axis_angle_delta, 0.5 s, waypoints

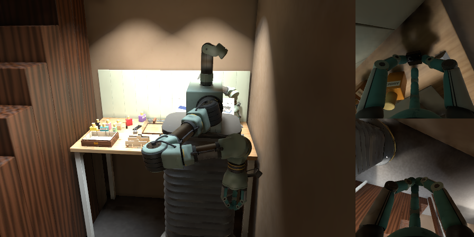R 143 -519 169, 0 0 -100, -16 -99 0, 0, tips 0 -6 146, 5 6 147, -8 5 147. L 227 724 32, 8 9 -99, 99 -14 7, 29, tips 0 25 147, 20 -14 147, -16 -9 144. Base. Camera 52 -1367 810, -12 93 -34, 99 13 -1

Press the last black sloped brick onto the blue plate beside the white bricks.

right position: 0.0 0.0 0.0; thumb: 0.0 0.3 -0.2; index: -0.5 -0.3 -0.2; middle: 0.4 -0.1 -0.2
left position: 0.1 0.0 1.4; gripper: 1.4; thumb: 0.0 -0.5 -0.2; index: -0.4 0.8 -0.2; middle: 0.0 0.0 0.0
base: 0.0 0.0 0.0
